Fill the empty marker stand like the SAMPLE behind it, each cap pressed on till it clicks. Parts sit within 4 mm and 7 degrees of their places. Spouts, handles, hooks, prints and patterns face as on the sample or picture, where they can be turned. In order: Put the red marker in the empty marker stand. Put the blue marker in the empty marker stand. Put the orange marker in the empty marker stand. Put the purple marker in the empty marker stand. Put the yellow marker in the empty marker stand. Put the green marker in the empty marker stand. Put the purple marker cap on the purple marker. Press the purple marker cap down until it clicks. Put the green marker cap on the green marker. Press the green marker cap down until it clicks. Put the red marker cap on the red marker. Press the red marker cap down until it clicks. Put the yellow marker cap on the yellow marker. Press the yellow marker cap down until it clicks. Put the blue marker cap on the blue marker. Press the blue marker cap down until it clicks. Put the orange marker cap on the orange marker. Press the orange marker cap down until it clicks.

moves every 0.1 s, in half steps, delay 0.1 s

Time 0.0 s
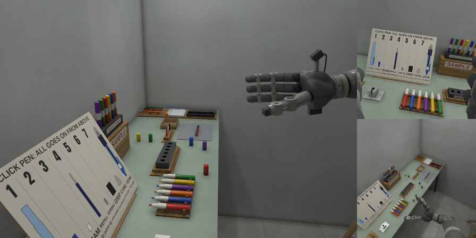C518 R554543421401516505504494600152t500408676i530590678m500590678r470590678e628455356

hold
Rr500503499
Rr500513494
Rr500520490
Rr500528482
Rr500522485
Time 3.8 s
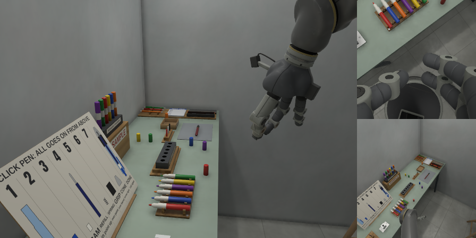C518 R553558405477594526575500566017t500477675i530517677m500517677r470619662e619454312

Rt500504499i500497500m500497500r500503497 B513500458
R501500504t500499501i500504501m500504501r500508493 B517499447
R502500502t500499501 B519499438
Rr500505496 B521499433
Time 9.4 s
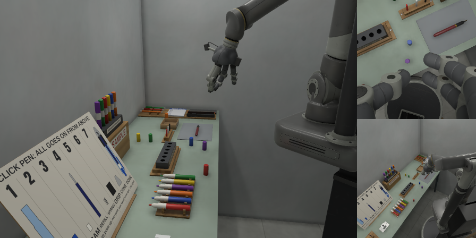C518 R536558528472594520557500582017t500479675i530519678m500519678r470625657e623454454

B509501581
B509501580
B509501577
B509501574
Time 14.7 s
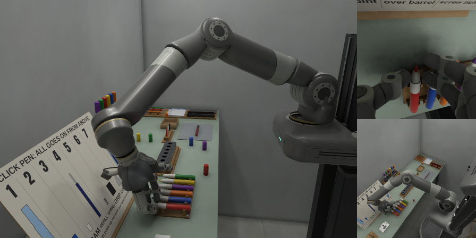C518 R482621420532592522515472595017t500479675i530519678m500519678r470625657e525508460

R500500500498500500500t500504500
Ri500496500m500496500
R500496500498500500500t500504500i500496500m500496500
R499482496t500502499i500498499m500498499e503492505
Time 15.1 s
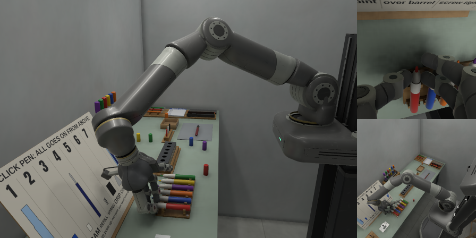C518 R482621420532592521515473595011t500482676i530515678m500516678r470625657e525508461

R501464496500498502500t500509496i500493497m500492496r500495504e507482503
R504442511497494507500t500515493i500489495m500487494r500493506e523452522
R509430535493488514500r500493506e541422549
R517438560486482521500t500514494m500485494r500492506e559404576
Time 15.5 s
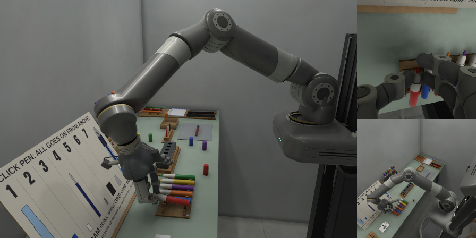C518 R482612421527594520513476596007t500485674i530506674m500516678r470620661e527502464

R520456576481478528500t500512495i500497499m500484494r500492506e575400593
R523464581479476529500t500511496m500483494r500492506
R525466581479474529500r500492505e603410570
R524466577479474529500t500510496r500492505e614412546
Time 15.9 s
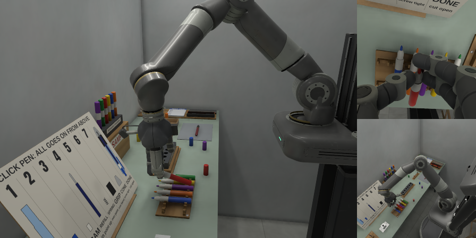C518 R486602437504599510499490600007t500487674i530503673m500517678r470611668e544481482

R523468573481478528500t500509496i500500501r500492505e612424528
R519472570483480526500t500508497i500501501m500484494r500492505e605440521
R516476568483480524500e592456520
R512478557486482519500t500507498i500501501m500486495r500497502e573470517
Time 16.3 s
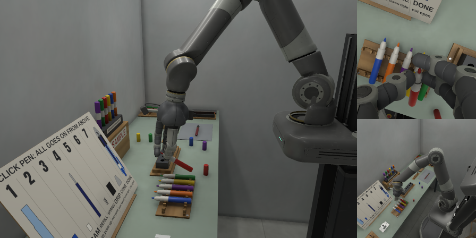C518 R491595453482598494482502598007t500486674i530503674m500517679r470601674e568464489

R511482543491486516500t500506498i500502501m500487495r500499500e553482518
R509486535491488514500e543490522
R507488535490490512500t500505498i500503501m500489496e540492524
R508488537490490512500t500504499r500498501e537498531
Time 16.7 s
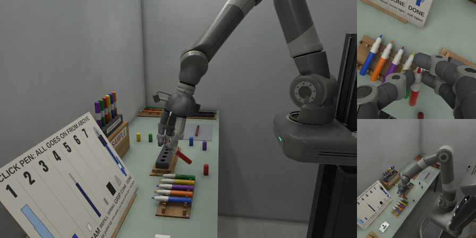C518 R493591462470594484471507596007t500486675i530504675m500517679r470599675e582459493

R510488537490488512500t500503499i500503501m500488496r500497501e537500541
R510488537491488514500e537504551
R509488535491488514500t500504499i500501501r500498501e537510560
R507488535491488514500r500498501e538518566
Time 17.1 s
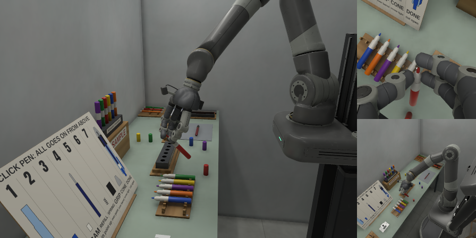C518 R495588471462589474461510592008t500484675i530507676m500516679r470596676e593460504

R507490535491488514500e540522571
R510490537489488515500m500490496e543530579
R511488545486484519500t500505498i500501500m500492497e556548601
R513488552483480524500t500504498e568570621
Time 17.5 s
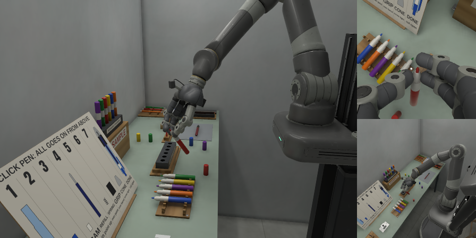C518 R497586478455582465452511587008t500484676i530507676m500515678r470595677e600464516

R513490554481478526500m500493497e573588622
R513494550481476528500t500504499m500492497r500501499e571600612
R511500545481476528500m500491497e561604596
R508502545480474531500t500506498i500499500e550610583
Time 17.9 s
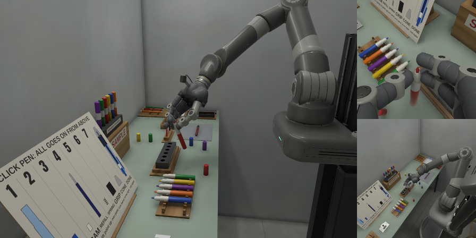C518 R500583489447566446436511576008t500484676i530508676m500515679r470595676e616482541

R506504548476470534500r500499500e534616575
R487508546476472534500r500499500e503610565
R457514540480476531500t500505498e467606556
R444516526486482521500t500504499i500501501m500492497e449590541
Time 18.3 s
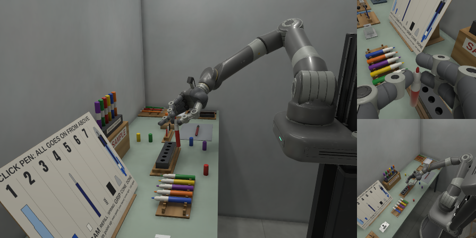C518 R498584499447541426420504560008t500484676i530508676m500515679r470594676e623506558

R453514512494490511500r500501500
R472506504499496504500r500502500
Rt500503499i500501500r500503499
R498500500500502500500m500493497r500504498
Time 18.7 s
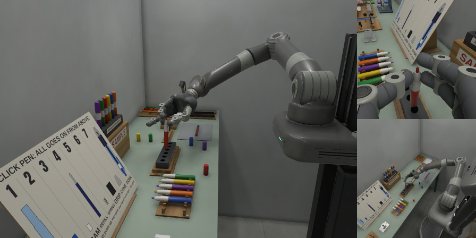C518 R490586501450533420415500553008t500484676i530509677m500515679r470596676e613520564

Ri500501500r500506497
Ri500501500m500494498r500507496
Rt500503499r500507497
R500502500502500500500m500493498
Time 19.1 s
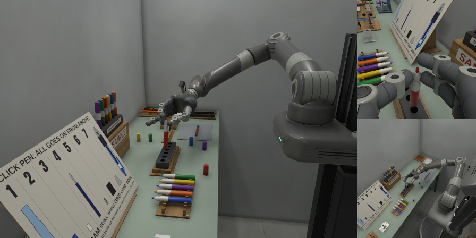C518 R490586501449533421416500554009t500483676i530510677m500515679r470603672e614520564

R498512500507500496500m500492497r500501499
R497522496513500495500
R497524495r500499500
R496522493
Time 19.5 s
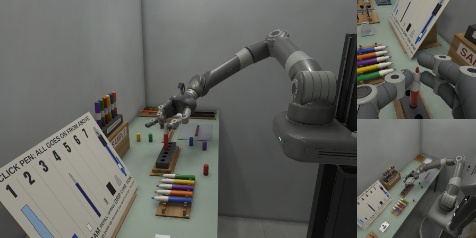C518 R489590501450539423416499554008t500483676i530510677m500515679r470604671e612517563

R497518496r500500501
R498512498
R500506500
hold
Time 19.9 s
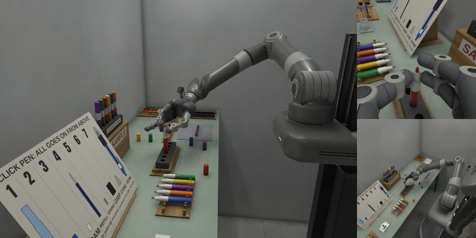C518 R489593500450539423416498554008t500483676i530510677m500515679r470605672e610519564

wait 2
Rr500501499
R500502500
R500514500
R500526500r500499500
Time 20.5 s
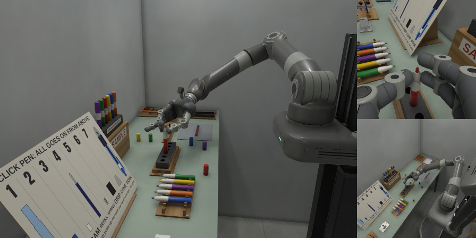C518 R489595500450539423416499554008t500483676i530510677m500515679r470605671e610520564

R500530500
R500528500
R500518500
hold
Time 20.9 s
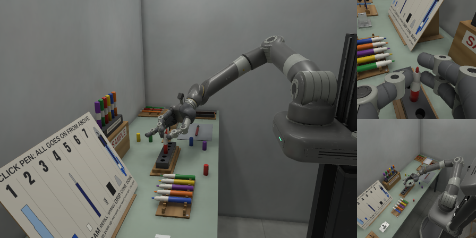C518 R489600500450539423416499554008t500483676i530510677m500515679r470603672e609524565

hold
Rm500494498
R500500500500502498500t500501500m500498499
Rt500499500i500501500m500501500
R500500498502502500500t500498500i500503500m500502500
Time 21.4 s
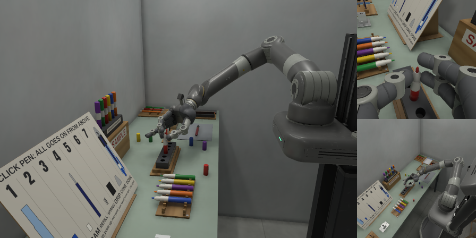C518 R489600500450539423416499554009t500483676i530510677m500516679r470604672e609524565

Rt500496500i500504500m500503500
R500496500500502500500t500495500i500505500m500504500
R500480502t500497500i500505501r500503499
R502462498i500505501m500501500r500512493
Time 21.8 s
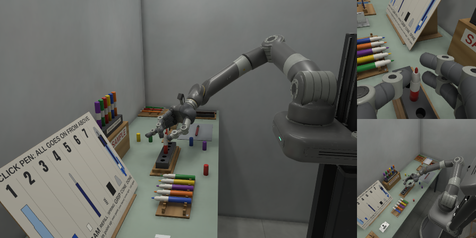C518 R489599500449540424417499556017t500479676i530514677m500519679r470604672e609523565

R500444480507504492500r500515490
R496436462512512481500m500499499r500513490
R497450446517520474500r500510492e486380442
R497470437519524472500i500501500r500507494e478388433
